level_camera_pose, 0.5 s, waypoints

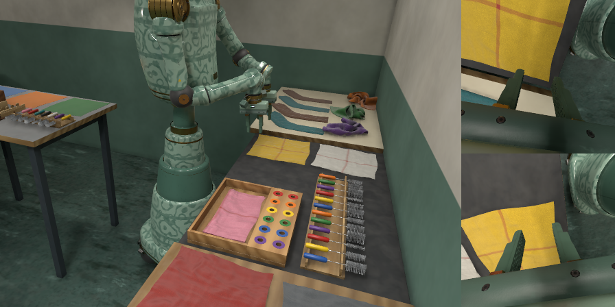R 126 527 1346, 10 99 -3, -95 10 30, 41. L 180 528 1517, 11 99 -3, -95 11 30, 41. Base. Camera 646, 2 43 90, 100 -5 0
R531632586510599497405510530041 L545632629511599497405511530041 B500500500

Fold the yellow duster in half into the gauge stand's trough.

R556650583500600500404500530055 L569651627500600501404499530055
